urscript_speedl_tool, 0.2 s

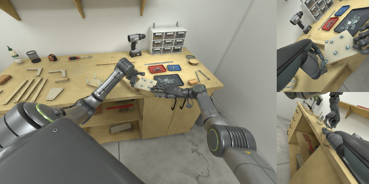R 175 634 565, -33 92 20, -80 -38 46, 27, tips 66 123 89, 30 164 123, 5 172 131, -20 166 123, -47 145 104. L -32 573 667, -1 100 0, -18 0 -98, 0, tips 21 -42 128, 22 -66 129, 8 -53 79, -12 -50 70, -26 -48 64. Camera 1545, 0 70 72, 100 0 0

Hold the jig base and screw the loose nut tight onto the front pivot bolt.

speedl(in_tool([0.000, 0.000, 0.000, 0.00, 0.00, 0.00]), a=5) # right
rq_move(227) # right
set_thumb([0.000, 0.000, 0.000]) # right
set_index([0.000, 0.000, 0.000]) # right
set_middle([0.000, 0.000, 0.000]) # right
set_ring([0.000, 0.000, 0.000]) # right
set_little([0.000, 0.000, 0.000]) # right
speedl(in_tool([0.002, -0.002, 0.005, 0.00, -0.01, 1.01]), a=5) # left
rq_move(255) # left
set_thumb([0.000, 0.000, 0.000]) # left
set_index([0.000, 0.000, 0.000]) # left
set_middle([0.000, 0.001, -0.005]) # left
set_ring([0.000, 0.000, 0.000]) # left
set_little([0.000, -0.005, -0.005]) # left
